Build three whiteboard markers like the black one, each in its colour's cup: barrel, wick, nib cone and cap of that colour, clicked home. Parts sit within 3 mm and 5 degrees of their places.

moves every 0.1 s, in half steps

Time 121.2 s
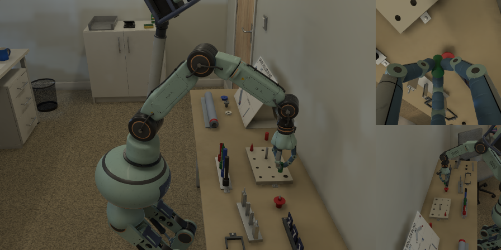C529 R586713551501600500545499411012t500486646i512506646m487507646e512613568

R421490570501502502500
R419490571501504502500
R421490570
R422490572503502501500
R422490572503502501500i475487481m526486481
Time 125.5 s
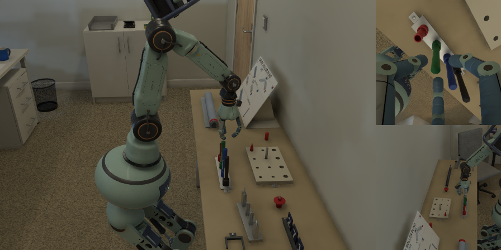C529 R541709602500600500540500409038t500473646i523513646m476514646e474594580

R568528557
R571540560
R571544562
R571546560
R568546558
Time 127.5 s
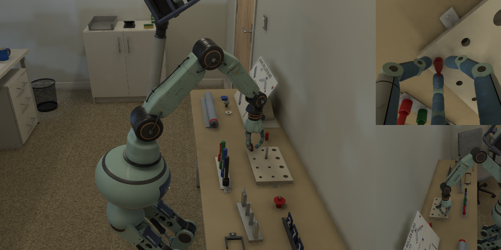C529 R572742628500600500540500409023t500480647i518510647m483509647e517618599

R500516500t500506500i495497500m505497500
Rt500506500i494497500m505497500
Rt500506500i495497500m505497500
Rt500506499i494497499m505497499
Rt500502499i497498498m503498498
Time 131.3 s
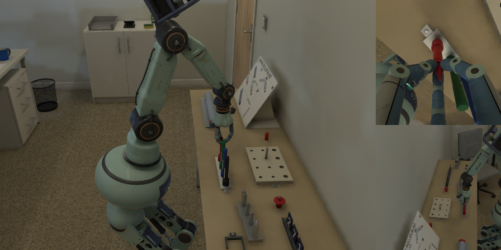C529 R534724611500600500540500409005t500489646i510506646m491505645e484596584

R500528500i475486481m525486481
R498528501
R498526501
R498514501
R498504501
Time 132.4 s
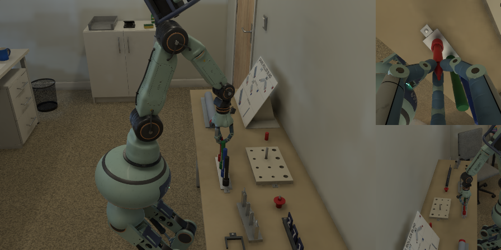C529 R534724611500600500540500409006t500488646i510506646m490505645e483596584

Rt500501499i498499499m502499499
R500498500t500498500i501501500m499501500
R498494501t500496500i503502500m497502500
R498474501t500491500i507505500m492505500
R503452503t500484500i514509500m485509500
R517446514t500488500i511507500m488508500
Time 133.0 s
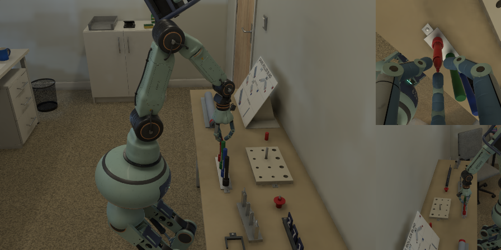C529 R535719611500600500540500409024t500479646i517510646m483509646e479595583

R536454529m492505501
R558480547i502501501
R575502560
R581514567
R581516567
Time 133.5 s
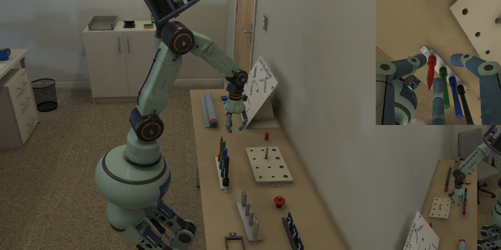C529 R551714624499600499540500409041t500472646i524514647m475514647e491599589

R581516567
R579514566
R579514566
R581516565
R581518567
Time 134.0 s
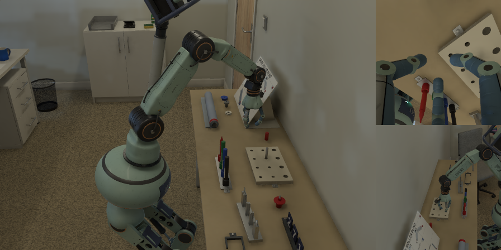C529 R573718643499600499540500409041t500472646i524514647m475514647e510612603

R579520566
R575526560
R569536554
R558550545
R544562534
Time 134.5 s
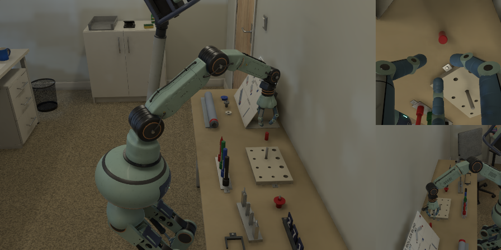C529 R592727659499600499540500409041t500472646i524514647m475514647e525632615

R525558520
R511548509
R503526501
R502508499
hold
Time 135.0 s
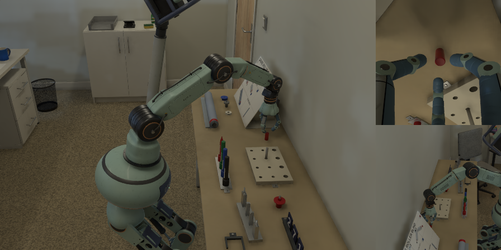C529 R596737662500600500540500409041t500472646i524514647m475514647e529640618

hold
hold
R501516497t500504501i495497500m504498500
R503532497
R501538497t500504500i495497499m504498500
R500530500t500506500i495497500m504497500
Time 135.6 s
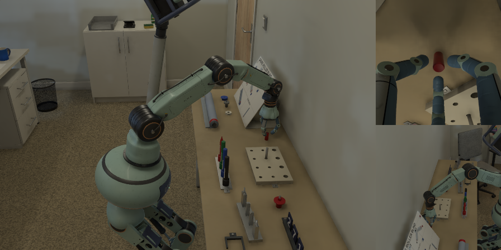C529 R596743661500600500540500409032t500475647i520512647m478513647e530642619

R500518500t500506500i495497500m504497500
Rm504497500
Rt500506500i495497500m505498500
Rt500506500i495497500m505498500
Rt500506500i495497500m505498500
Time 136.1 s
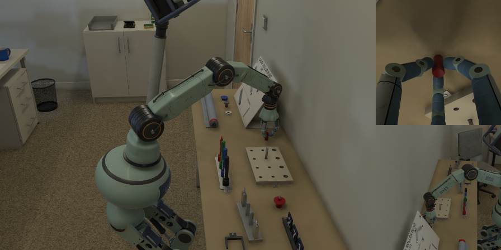C529 R596745661500600500540500409017t500484647i514508647m484509647e530643619

Rt500506500i495497500m505497500
Rt500505497i493496496m506496497
Rt500513493i483490489m516490490
Rt500520487i475485480m525485481
Rt500521487i474485480m526484481
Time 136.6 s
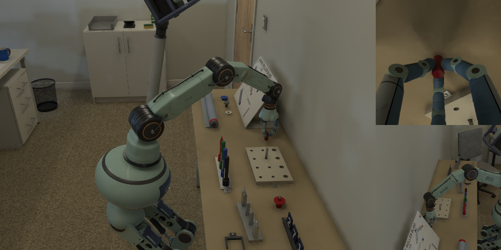C529 R596745661500600500540500409012t500486647i511506646m486509646e530643619

R500496500i475486482
R500474500
R500448500
R497424499
R494406495
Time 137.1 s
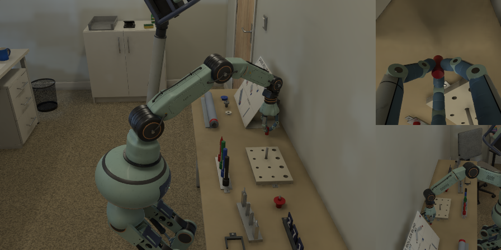C529 R596735661500600500540500409011t500487646i511506646m487509646e528638618

R478406484
R459418469
R442438453
R430458442
R422474436
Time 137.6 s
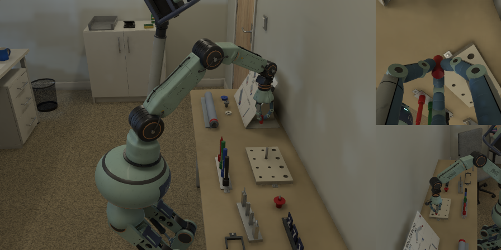C529 R584715651501600500541500409011t500487646i511506646m487509646e516619608

R419482435i475488482m524483481
R420486437
R419486435
R419486435
R419488435
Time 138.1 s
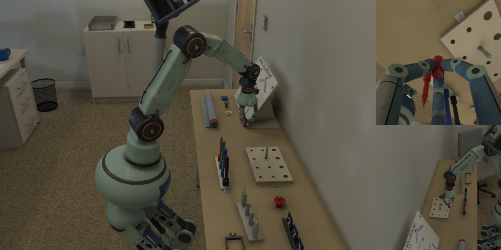C529 R562711633501600500541500409012t500487646i510507646m486508646e498603594

R420488437
R420488437
R422488438
R430490442
R442494453
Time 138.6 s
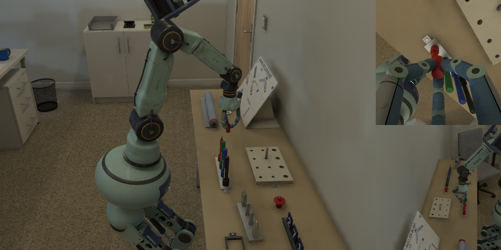C529 R540708616501600500541500409012t500487646i510507646m486508646e477594582

R456498466i476487483
R478500482
hold
hold
hold
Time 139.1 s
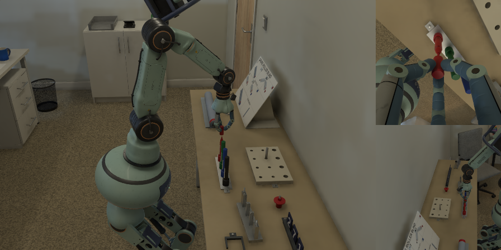C529 R534707611500600500540500409012t500487646i510507646m486508646e471593579

hold
R503512501t500523486i473485479m529481477
R503526503t500528481i468482472m534478470
R503534503i467481471m534478469
R501534502t500528480
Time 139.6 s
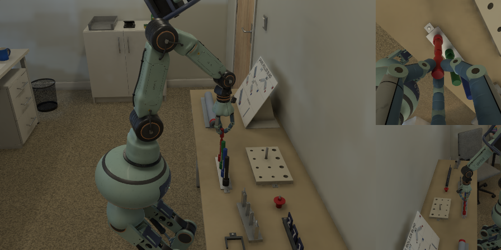C529 R535712612500600500541500409011t500487646i510506646m486508646e475594581

R500530500m534477468
R500526500
R500524500
R499522498
R500520500
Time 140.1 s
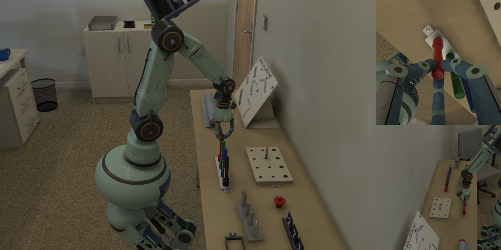C529 R535718612500600500540500409011t500487645i510506645m486508646e480595583

R498526501
Ri467480470m534480471
hold
R499510498
R499500498
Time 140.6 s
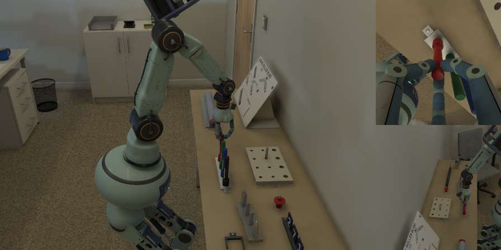C529 R535719612500600500540500408011t500487645i510506645m486509645e480595583

R500500500
R498500501
hold
hold
Rt500522487i473485479m527483480
R500498500t500508496i490494494m510494495
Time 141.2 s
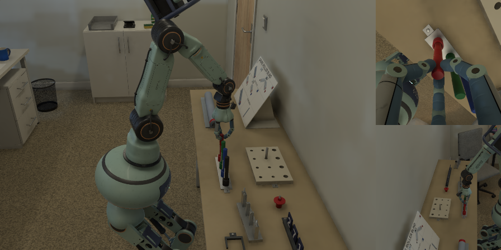C529 R535719612500600500540500409011t500487645i510506645m486509645e480595583

Rt500499500i501500500m499500500
R500494500t500497500i502501500m498501500
R500472500t500495500i504502500m496502500
R504452499502500499500t500482500i517510500m485509500
R515448489509494495500t500479500i521512500m482510500
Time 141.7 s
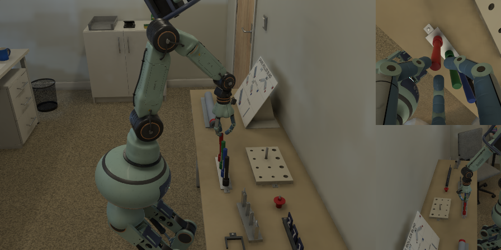C529 R535711612501600501541501409033t500475646i520511646m478514646e475594581

R527456479516484491500t500484501i516509501m487507501
R530470476519478488500m495502501
R529482478519474488500t500499501
R528486481517472486500
R530486480514472483500
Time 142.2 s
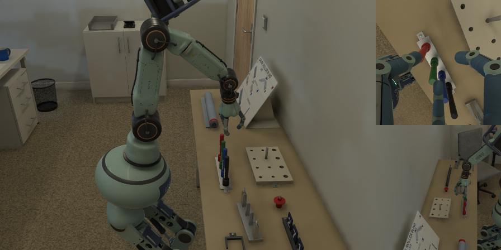C529 R544704606510597520561510421055t500464647i531518647m469518647e468593579

R527486479511472480500
R525488480508472479500
R526488482506472479500
R526488482506474477500
R526488482502474474500
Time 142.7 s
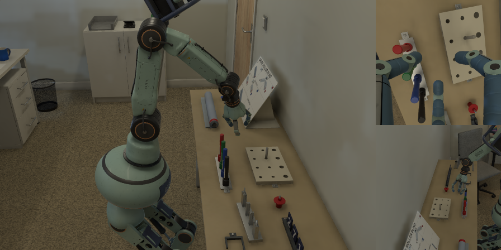C529 R552701601523592531580500440055t500464647i531518647m469518647e466592579

R522490483501474475500
R522490485499474475500
R524488484498476473500
R524488484496476472500
R522490485492476473500
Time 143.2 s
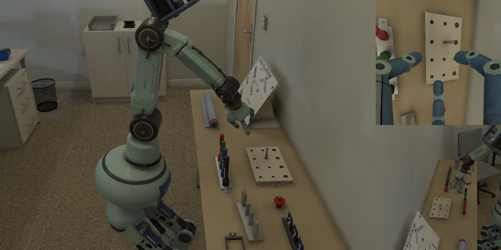C529 R558698597537585537589478461055t500464647i531518647m469518647e465592579

R522490485490476474500
R522490485490478474500
R522490485490480474500
R521490485488480474500
R522490485483480474500
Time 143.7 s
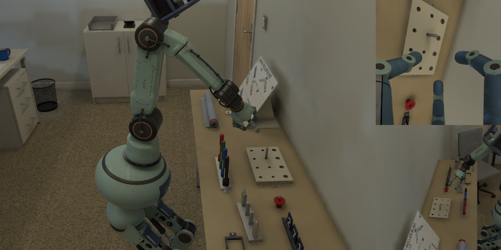C529 R565695593550579537587453483055t500464647i531518647m469518647e465592580

R522490485483480474500
R521490487482480476500
R522490485480480477500
R522490485480482477500
R523490487480482477500
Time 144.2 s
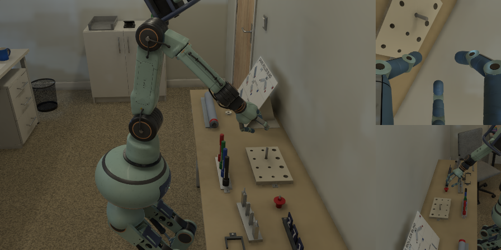C529 R572692589560572534575434508055t500464647i531518647m469518647e466592580

R523490487478482477500
R526490483478484477500
R530490480482490483500
R530490480488494487500
R519494488494498494500
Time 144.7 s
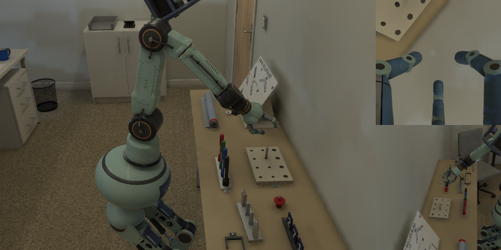C529 R579689584568567530561426526055t500464647i531518647m469518647e469593579

hold
hold
hold
hold
hold
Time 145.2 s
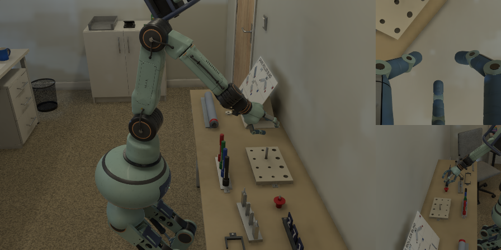C529 R580689584568567530561426526055t500464647i531518647m469518647e470593579

hold
hold
hold
hold
hold
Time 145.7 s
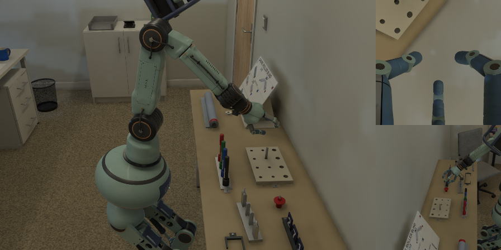C529 R579689584568567530561426526055t500464647i531518647m469518647e470593579

done
